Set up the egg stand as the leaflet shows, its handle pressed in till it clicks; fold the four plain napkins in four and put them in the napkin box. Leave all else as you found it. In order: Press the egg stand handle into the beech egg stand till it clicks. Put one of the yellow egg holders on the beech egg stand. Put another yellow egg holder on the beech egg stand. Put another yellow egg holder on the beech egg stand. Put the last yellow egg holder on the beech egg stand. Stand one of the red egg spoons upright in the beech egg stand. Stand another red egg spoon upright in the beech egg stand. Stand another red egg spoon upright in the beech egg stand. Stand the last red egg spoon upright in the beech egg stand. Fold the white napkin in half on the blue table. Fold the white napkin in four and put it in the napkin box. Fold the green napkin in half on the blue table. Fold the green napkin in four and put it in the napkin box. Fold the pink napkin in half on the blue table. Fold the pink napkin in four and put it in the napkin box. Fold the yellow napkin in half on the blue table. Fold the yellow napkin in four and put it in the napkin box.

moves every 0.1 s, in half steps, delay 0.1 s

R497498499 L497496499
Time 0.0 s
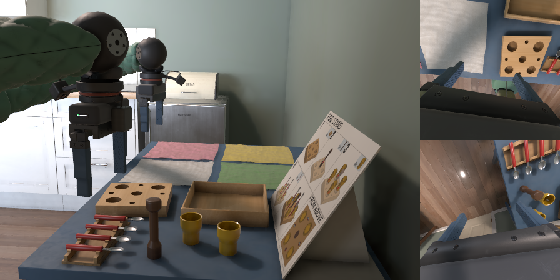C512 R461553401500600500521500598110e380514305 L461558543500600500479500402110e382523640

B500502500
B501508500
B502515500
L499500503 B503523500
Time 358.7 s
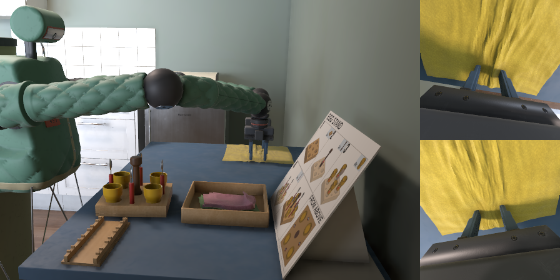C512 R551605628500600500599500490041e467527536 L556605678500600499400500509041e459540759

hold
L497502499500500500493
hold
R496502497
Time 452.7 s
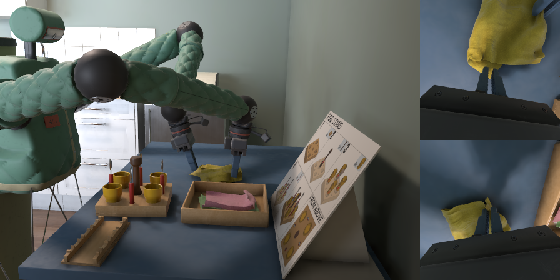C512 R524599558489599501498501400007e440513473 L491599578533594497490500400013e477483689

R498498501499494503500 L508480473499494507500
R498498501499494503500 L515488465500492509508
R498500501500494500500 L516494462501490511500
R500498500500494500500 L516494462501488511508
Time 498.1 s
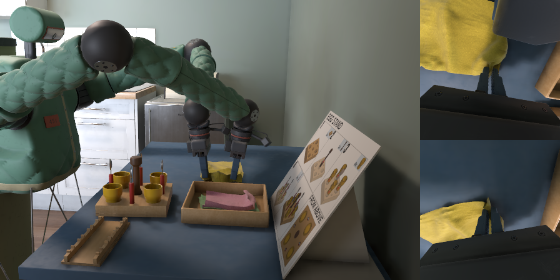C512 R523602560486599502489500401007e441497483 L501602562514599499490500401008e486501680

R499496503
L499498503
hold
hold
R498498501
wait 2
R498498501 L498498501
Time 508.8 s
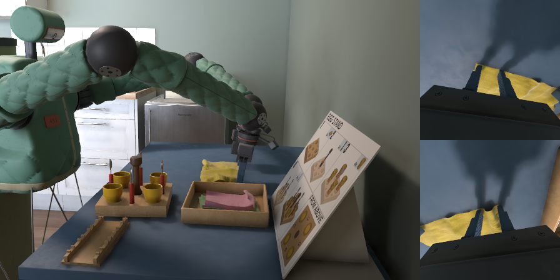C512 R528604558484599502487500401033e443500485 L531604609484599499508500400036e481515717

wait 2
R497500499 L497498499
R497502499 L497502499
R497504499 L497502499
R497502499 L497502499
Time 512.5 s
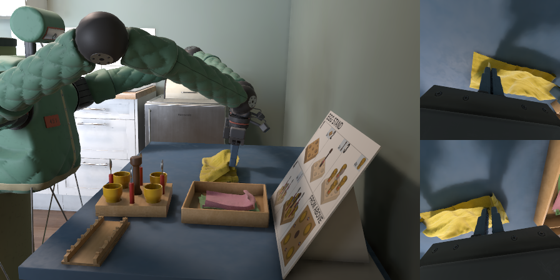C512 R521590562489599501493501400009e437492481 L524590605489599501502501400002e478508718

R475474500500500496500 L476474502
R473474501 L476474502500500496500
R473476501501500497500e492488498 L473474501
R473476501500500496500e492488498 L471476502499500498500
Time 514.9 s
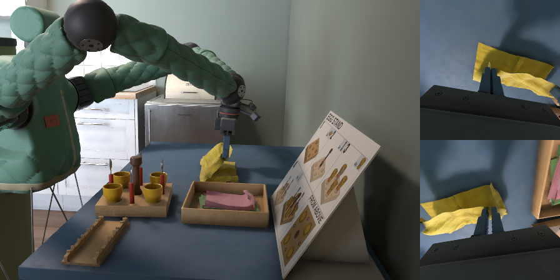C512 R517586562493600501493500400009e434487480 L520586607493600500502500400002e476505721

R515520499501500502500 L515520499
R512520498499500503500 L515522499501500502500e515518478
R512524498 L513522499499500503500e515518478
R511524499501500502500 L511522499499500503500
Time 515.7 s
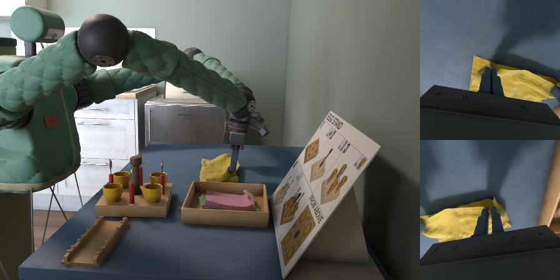C512 R523597562489599501493501400009e440495483 L526597606490599501502501400002e480511718

R502522499 L504522500
R502520499 L502520499
R501514497 L500512500
R499506498 L499504498
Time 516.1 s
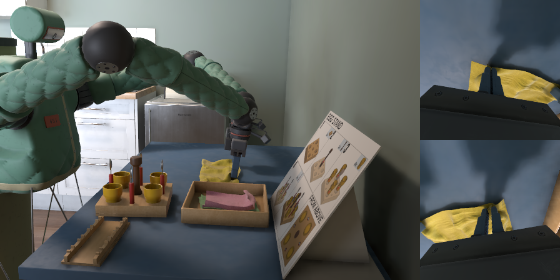C512 R524602562489599501493501400009e442498483 L527602607489599501502502400002e481514717

L497500499
hold
hold
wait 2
R497498499498500501500 L499498498
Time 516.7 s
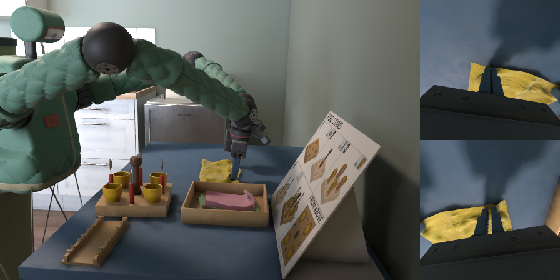C512 R524602562489599501493501400009e442499483 L527602607489599501502502400002e481514717

R499500498498500501510 L499500498499500503510
R499502498501500502503 L497502499e507506487
R500504496501500502504 L497504499501500502511e507506484
R500502496 L498502501
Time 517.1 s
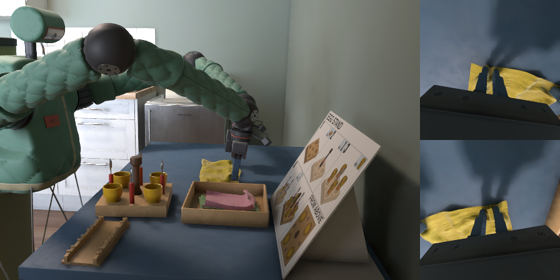C512 R524603562487599501493500400015e442500484 L527603607487599501502501400013e481514716

R500500496500500500511 L499500503500502500508
R499500494 L498498505
R498498492500500500507 L497496506500500500508
R497498490e507510505 L498496508
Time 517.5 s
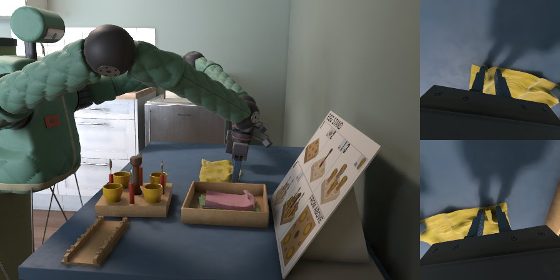C512 R525604561487599501493500400033e442500483 L527604608487599501502501400029e481515717

R498498488500500500504 L500498509500500500506
R498498488 L499498510
R496498489 L499498510500500500503
R495496491 L499496507
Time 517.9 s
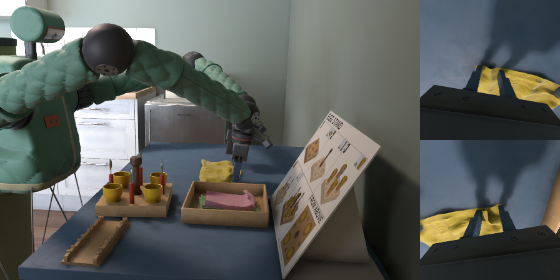C512 R524604559487599501493500400037e441499483 L527604610487599501502501400038e480515719

R497496495
R498496496
hold
hold
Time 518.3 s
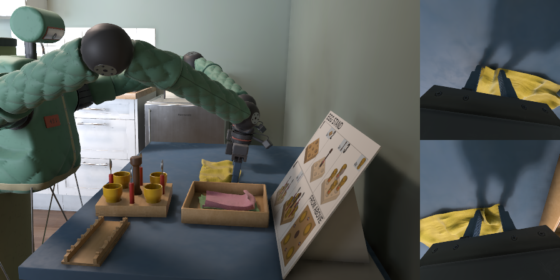C512 R524604558487599501493500400037e441499482 L527604611487599501502501400038e480515720

hold
R497494499 L498494501
R497490499501500497503 L496490502501500497503
R497482499500498496500 L496482502500500496500
R496476497500498496504 L496476502500500496500
R496474497500500496500 L498472501500500496500
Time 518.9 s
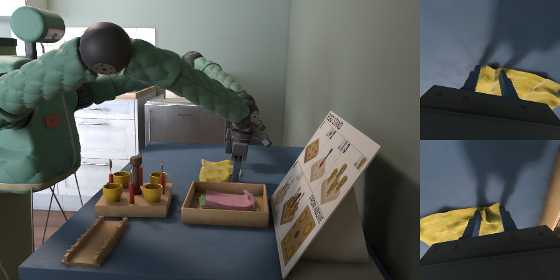C512 R524601558489599501494500400041e440497481 L527601611489599501502501400041e479514721

R498476496500500496500 L498474501
R499482498 L496482502501500497500
R499488498 L498488501
hold
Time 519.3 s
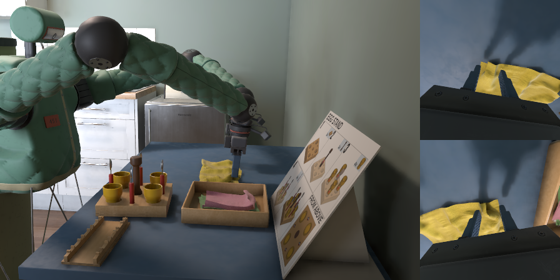C512 R524598558491600501494500400041e439496481 L527598612491600501502501400041e478512722

hold
hold
R496492500 L493494499499500498500
R497484504501496502500 L487490498499500494500
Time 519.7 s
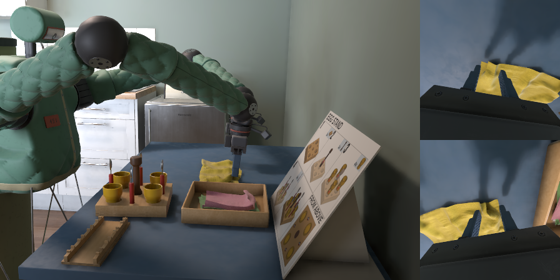C512 R524597558491600501494500400041e438495481 L527597612491600501502501400041e478512722

R497476511501492506500 L478484498499500489500e497490499
R496474518499492507497 L471482498499502487497e495488503
R497480531498494505500 L462486498499502487500e494490506
R499490544500496504500 L455490497499500487500e494492506
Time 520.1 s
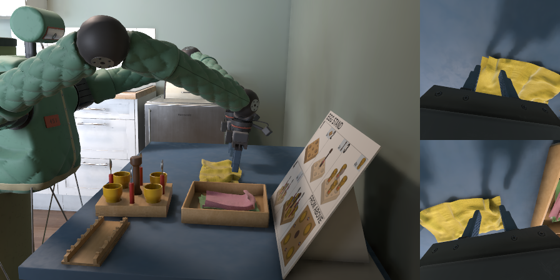C512 R524593561487599500499500400041e440495484 L522595611499600500501500400038e475508725

R500496550 L452492496499500487500e494492506
R501498552501500502500 L452496496500500488500e497496504
R499496553 L450498496500500488500e498496501
R498496551501500502500 L450498496500500488497e498494501
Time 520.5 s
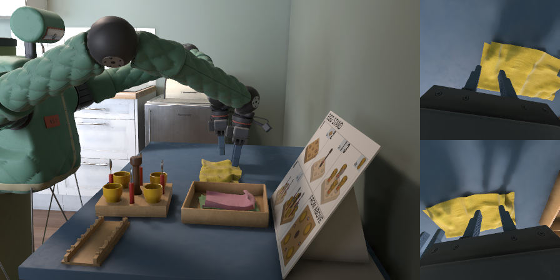C512 R525593572485599500500500400038e445495492 L513594611509600500501500400038e473505728

R498498551501500502497 L450498496500500491500e499496498
R498498551 L452498496500500491500
R497500549500500500497 L462506493
R497500552 L472512490501500497500
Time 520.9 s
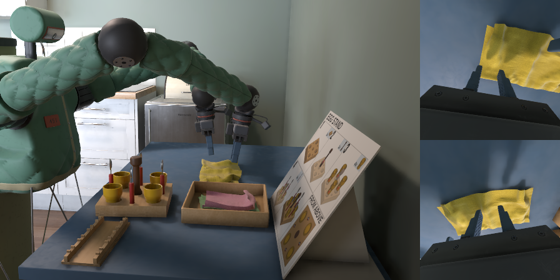C512 R525593583484599500500500400035e449496499 L503595610516599500501500400035e472503729

R496500550e523512547 L484514491
R495500553 L492510493
R494498551
R494498551 L496498497
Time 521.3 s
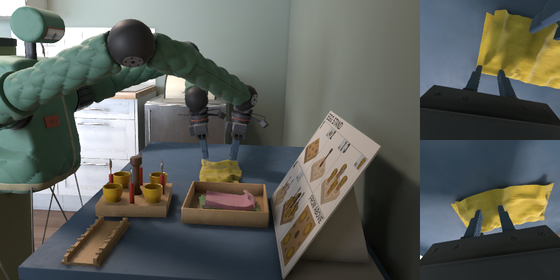C512 R524594596484599500500500400035e452496508 L500598609517599500501500400035e473504727

R495500549
R493502549501500497500
R493510541500500496500
R492514527
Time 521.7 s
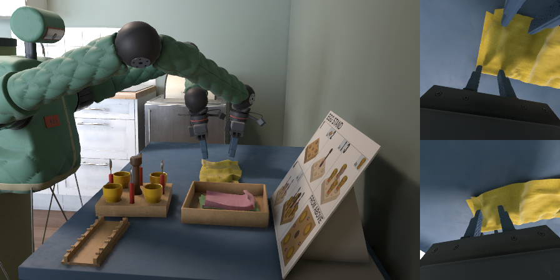C512 R523594605485599500500500400035e454496515 L500598609517599500501500400035e473504727

R493514517501500497500
R495508507
R495504503
hold
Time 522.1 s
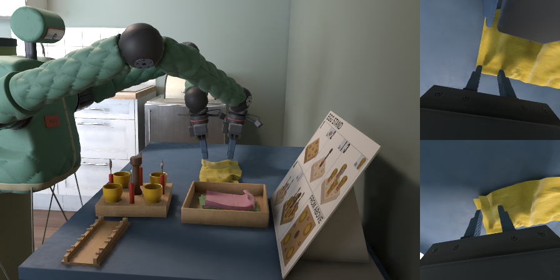C512 R522597609486599500500500400035e455497516 L500598609517599500501500400035e473504727

hold
hold
R497498499 L497498499
R496502497 L497502499
R494506497499500503500 L498506496
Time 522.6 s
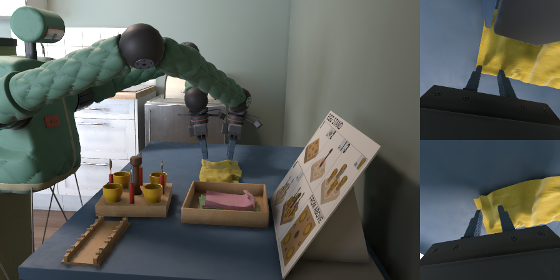C512 R522598609486599500500500400035e455497516 L500598609517599500501500400035e473504727

R493508495500500504500 L498508496499500498500
R491512496500500504500 L498512496501502497500
R491514496498500505500 L496514497500502496500
R490512499498500505500 L498512496500500496500
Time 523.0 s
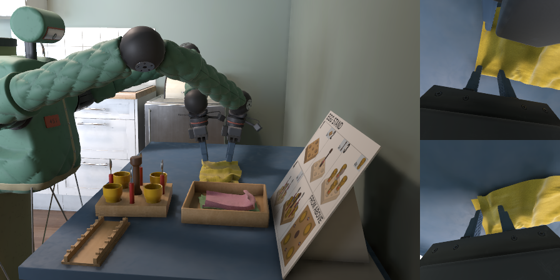C512 R521601608482598500500500400035e456500517 L500601608519598500500500400035e474505726

R492510498500500504500 L499510498e508506489
R494506497502500504500 L498506496501500497500
R495504496501500502500 L496504497
hold
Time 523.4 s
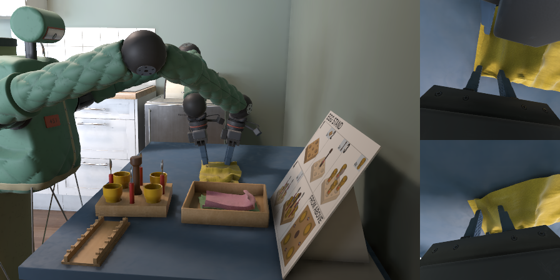C512 R520603608480598500500500400035e457502516 L500603608520598500500500400035e474505725

hold
hold
hold
R497498499 L499498498
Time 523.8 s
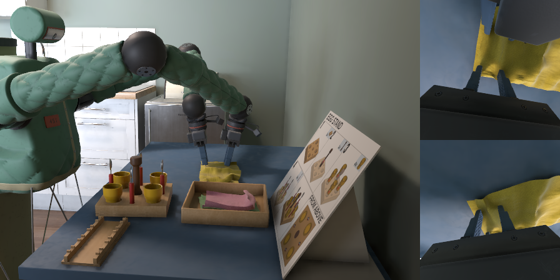C512 R520603608480598500500500400035e457502516 L500603608520598500500500400035e474505725

R497500499 L499500498
R496504500
R496504500 L499500498
R496506497 L499502498
R496506497
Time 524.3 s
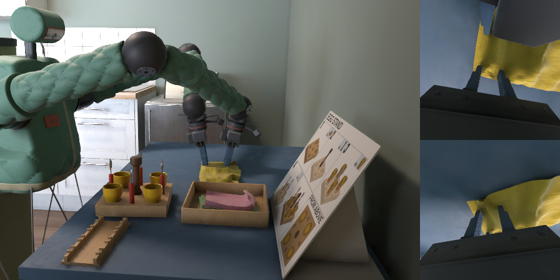C512 R519604608480598500500500400035e457502516 L500604608520598500500500400035e474506725

R496504497
hold
hold
R496504497498500501493 L497500499500500500493
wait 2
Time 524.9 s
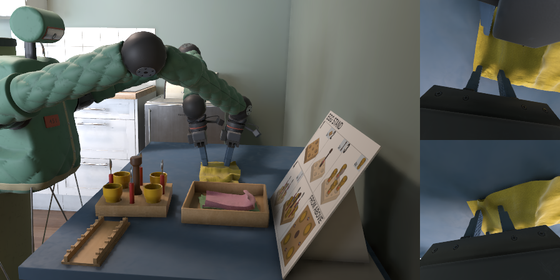C512 R520604608480598500500500400032e457502516 L500604608520598500500500400035e474506725

L499502498500500500504
R496502497
L497502499500500500510
R496504497500500500494 L497502499499500498492
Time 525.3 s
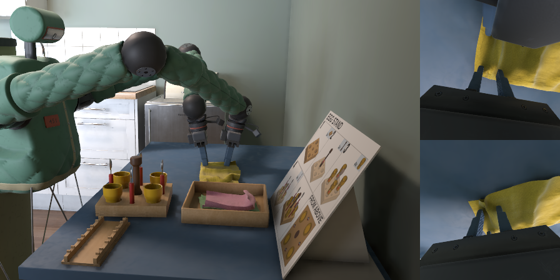C512 R519604608480598500500500400028e457502516 L500604608520598500500500400038e475506725

L497502499499500498490
L497502499500500500490
L499502498
R498502496498500501493 L499500498500500500490
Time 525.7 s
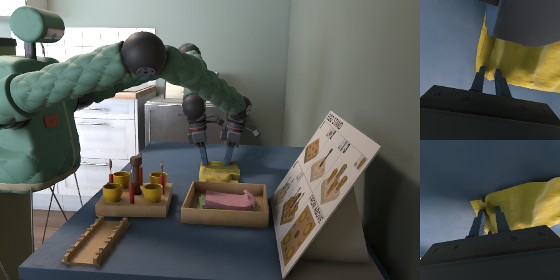C512 R519604608480598500500500400023e457502516 L500604608520598500500500400029e475506725

hold
R497504499 L499502498
hold
L497502499500500500497
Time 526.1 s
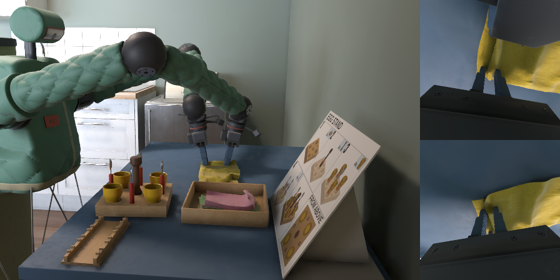C512 R519604608480598500500500400016e457502516 L500604608520598501501500400019e475506725

hold
R498502496500500500495 L499502498498500501494
hold
R496504497
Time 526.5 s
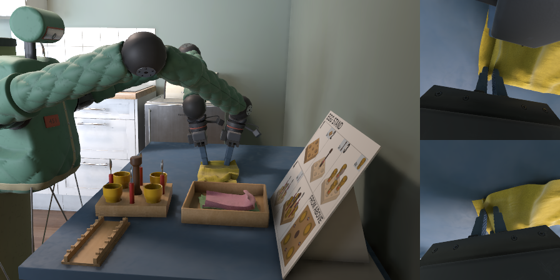C512 R520604608480598500500500400011e457502516 L500604608520598500501500400011e475506725

hold
R496504497500500500494 L497502499499500498495
R497504499500500500494 L497502499499500498495
L497502499
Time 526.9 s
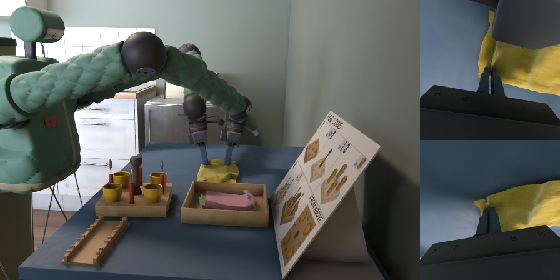C512 R519604608480598500500500400002e457502516 L500604608520598500500500400005e474506725

R498502496
hold
R498504496
hold
hold
L497504499
hold
L497502499
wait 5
L497504499
hold
L497502499
hold
hold
hold
hold
L497504499
hold
L497502499
hold
hold
hold
L497504499
hold
L497502499
hold
hold
hold
L497504499
hold
L497502499
hold
hold
hold
L497504499
hold
hold
L497502499
hold
hold
hold
L497504499
hold
hold
hold
R498500496 L497500499
R498496496 L497496499
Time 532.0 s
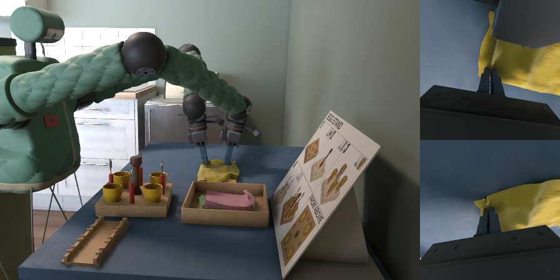C512 R519604608480598500500500400002e457502516 L500604608520598500500499400004e475506725

R498488496498500501500 L497488499502500499500
R497478495 L496478497
R497470495 L495470496
R496468493 L496468493
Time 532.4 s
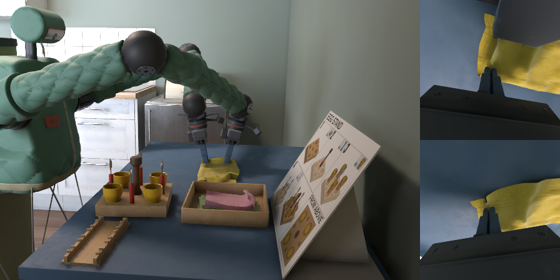C512 R519601607479598499500499400002e456500516 L500600608521598500500500400003e474505726

R496470493 L498470492
R498470492 L498470492
R500470491 L497470490500502500500e501490490
R499468489 L499470489
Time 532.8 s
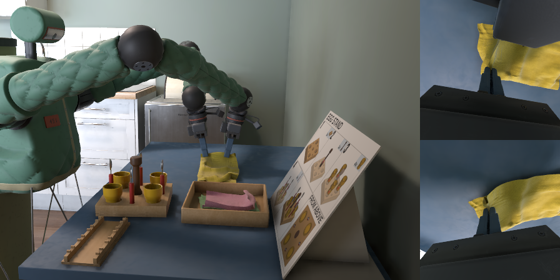C512 R519595606479598499500500400002e454497514 L500595606521598500500500400003e473502725

R498468488 L498470488
R498470488500502500500 L498472488
R499474487 L499474487500502500500
R500478488 L499478489
